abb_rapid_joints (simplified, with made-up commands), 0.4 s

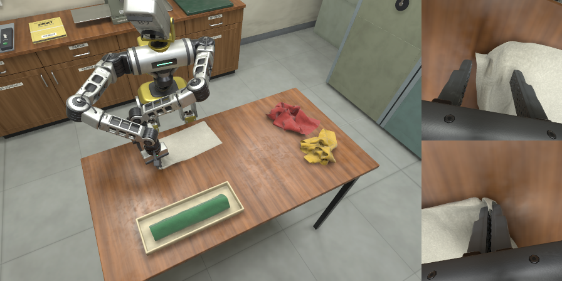R joints 92 36 -116 101 -92 64 55, 425 -144 816, -1 3 -100, 19 -98 -3, 2. L joints 87 -21 -107 75 -88 75 -73, 310 -177 838, -1 2 -100, -19 98 2, 50. Torso joints 390. Base. Camera 1185 -157 1845, -61 22 -76, 33 94 1
T_ROB_R: MoveAbsJ [92.3,35.8,-115.8,101.5,-91.7,64.2,54.6], v10, fine, tool0;
T_ROB_R: g_MoveTo 2.4;
T_ROB_L: MoveAbsJ [87.0,-21.2,-106.5,74.6,-88.1,75.4,-73.2], v10, fine, tool0;
T_ROB_L: g_MoveTo 49.9;
Set_torso [389.5];
Set_base [0.0,0.0,0.0];

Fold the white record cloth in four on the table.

T_ROB_R: MoveAbsJ [92.3,35.7,-115.8,101.4,-91.7,64.2,54.6], v10, fine, tool0;
T_ROB_R: g_MoveTo 0.3;
T_ROB_L: MoveAbsJ [84.7,-22.3,-108.6,70.7,-89.0,74.4,-75.4], v60, fine, tool0;
